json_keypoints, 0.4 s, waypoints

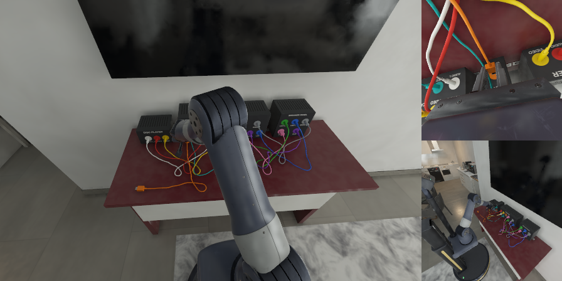R 640 206 55, 58 -2 -81, 3 100 0, 20. Base. Head -6 46. Camera 21 146 676, 69 -7 -72, -10 -100 0
{"arm": {"points": [570.3, 208.1, 152.6, 639.8, 186.2, 55.2, 641.0, 225.9, 55.2]}, "base": [0.0, 0.0, 0.000], "head": [-0.100, 0.798]}

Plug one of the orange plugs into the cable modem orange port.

{"arm": {"points": [579.9, 207.1, 152.3, 650.1, 195.1, 55.2, 650.7, 215.1, 55.2]}, "base": [0.2, 0.0, 0.000]}
